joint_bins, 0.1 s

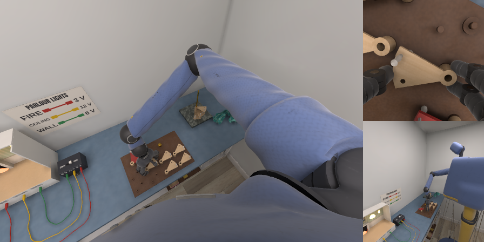R joints 80 2 -125 109 -62 -22 67, 464 97 41, 2 -3 -100, -62 78 -4, 77, tips 0 -53 176, 15 48 178, -15 46 178. Torso joints 928. Base. Head -14 54. Camera 128 -20 933, 56 -14 -81, -25 -97 0

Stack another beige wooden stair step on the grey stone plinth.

129 128 129 130 127 129 130 104 128 128 128 128 128 128 128 128 128 128 128 128 128 128 128
